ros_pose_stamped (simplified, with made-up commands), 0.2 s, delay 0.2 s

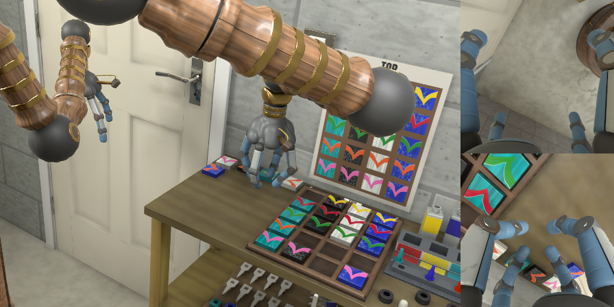R 665 -159 866, -1 0 -100, -12 99 0, 48, tips 0 -34 179, 34 0 178, 0 34 179, -34 0 178. L 519 434 854, 0 0 -100, 0 -100 0, 195, tips 0 110 179, 110 0 179, 0 -110 179, -110 0 179. Base. Camera -280 -710 1461, 73 52 -44, 61 -78 10
right_pose: {position: {x: 0.6647, y: -0.1594, z: 0.8657}, orientation: {x: 0.062, y: -0.998, z: 0.002, w: 0.003}}
right_gripper: {position: 0.0481}
right_thumb: {thumb_x: 0.0000, thumb_y: -0.0338, thumb_z: 0.1787}
right_index: {index_x: 0.0338, index_y: 0.0004, index_z: 0.1784}
right_middle: {middle_x: 0.0000, middle_y: 0.0339, middle_z: 0.1788}
right_ring: {ring_x: -0.0336, ring_y: 0.0003, ring_z: 0.1784}
left_pose: {position: {x: 0.5188, y: 0.4342, z: 0.8541}, orientation: {x: -1.000, y: 0.000, z: 0.001, w: 0.001}}
left_gripper: {position: 0.1954}
left_thumb: {thumb_x: 0.0000, thumb_y: 0.1097, thumb_z: 0.1788}
left_index: {index_x: 0.1097, index_y: 0.0000, index_z: 0.1789}
left_middle: {middle_x: 0.0000, middle_y: -0.1098, middle_z: 0.1788}
left_ring: {ring_x: -0.1098, ring_y: 0.0000, ring_z: 0.1788}
base: {forward: 0.0000, left: 0.0000, turn_left: 0.000}

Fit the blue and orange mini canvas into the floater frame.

right_pose: {position: {x: 0.6716, y: -0.0509, z: 0.8638}, orientation: {x: 0.062, y: -0.998, z: 0.001, w: 0.001}}
right_gripper: {position: 0.0480}
right_thumb: {thumb_x: 0.0000, thumb_y: -0.0334, thumb_z: 0.1788}
right_index: {index_x: 0.0333, index_y: 0.0005, index_z: 0.1786}
right_middle: {middle_x: 0.0000, middle_y: 0.0336, middle_z: 0.1786}
right_ring: {ring_x: -0.0341, ring_y: 0.0005, ring_z: 0.1785}
left_pose: {position: {x: 0.5188, y: 0.4344, z: 0.8539}, orientation: {x: -1.000, y: 0.000, z: 0.001, w: 0.000}}
base: {forward: 0.0001, left: 0.0001, turn_left: 0.000}
